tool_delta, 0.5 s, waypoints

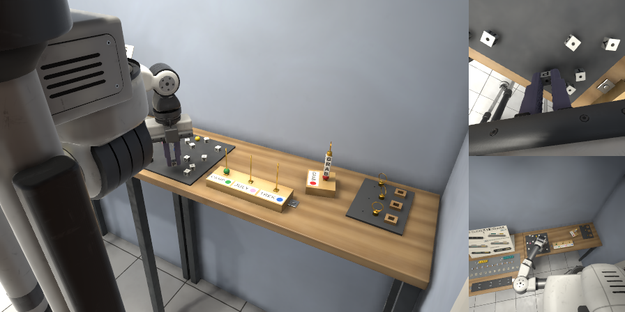R -168 486 778, 1 100 0, 95 0 31, 13. Base. Camera 1323, 0 52 85, 100 1 0

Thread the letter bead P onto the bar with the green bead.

R471539433501500539487
